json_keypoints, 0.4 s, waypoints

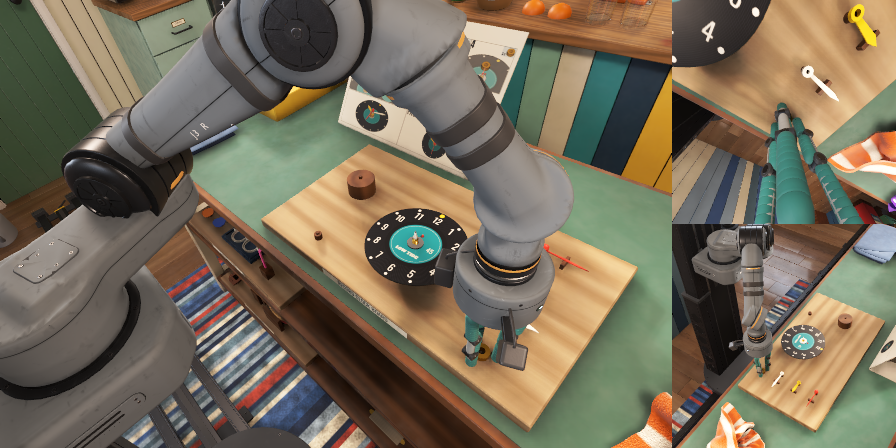R 440 -291 897, 1 0 -100, 99 -15 1, 27. Base. Camera 152 -400 1452, 41 58 -70, 72 -68 -14
{"arm": {"points": [439.5, -291.6, 1017.4, 416.9, -287.9, 897.3, 463.6, -294.8, 897.5]}, "base": [0.0, 0.0, 0.000]}

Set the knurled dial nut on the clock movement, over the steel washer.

{"arm": {"points": [440.3, -291.3, 1017.8, 431.1, -289.7, 897.7, 450.8, -292.7, 897.8]}, "base": [0.0, -0.2, 0.000]}
